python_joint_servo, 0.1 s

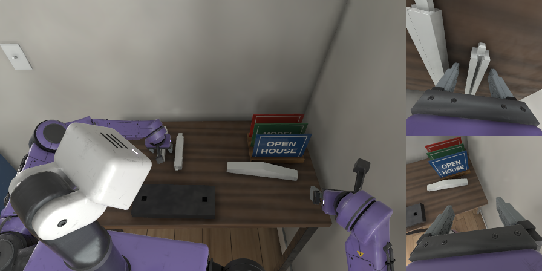R joints 142 126 88 141 40 125 -32, 328 -468 313, 66 -12 -74, -6 -99 11, 94. L joints 104 13 49 75 79 59 -125, 635 97 24, 34 5 -94, -14 99 0, 66. Torso joints 713. Base. Camera -64 -187 939, 66 10 -75, 14 -99 -1
right.servo_j([2.475, 2.197, 1.535, 2.453, 0.698, 2.187, -0.562])
right.gripper.move(0.094)
left.servo_j([1.822, 0.235, 0.851, 1.316, 1.373, 1.023, -2.190])
left.gripper.move(0.066)
torso.move(0.713)
base.move(0.000, 0.000, 0.000)

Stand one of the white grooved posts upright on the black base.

left.servo_j([1.819, 0.239, 0.856, 1.313, 1.380, 1.022, -2.199])
left.gripper.move(0.026)
